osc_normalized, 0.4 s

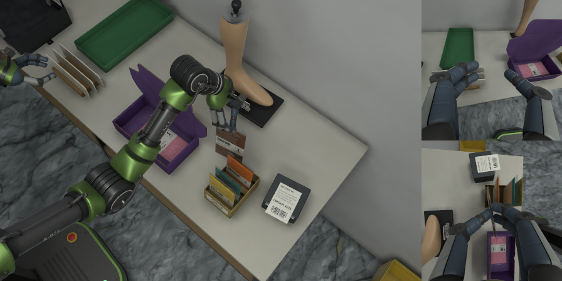R 764 -252 315, -2 -44 -90, -97 -21 13, 0, tips 0 -6 145, 12 7 147, -12 8 146. L 486 297 277, 86 -10 -50, -11 -99 0, 44, tips 0 31 145, 12 -30 147, -12 -30 147. Base. Camera 379 -602 1267, 29 33 -90, 74 -67 0

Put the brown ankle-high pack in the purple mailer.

[-0.301, 0.568, 0.009, -0.020, 0.029, 0.592, 1.00, 0.000, 0.000, 0.000, 0.000, 0.000, 0.000, 0.000, 0.000, 0.000, -0.001, 0.003, 0.000, 0.000, 0.000, 0.000, 0.29, 0.000, 0.000, 0.000, 0.000, 0.000, 0.000, 0.000, 0.000, 0.000, 0.000, 0.000, 0.000]
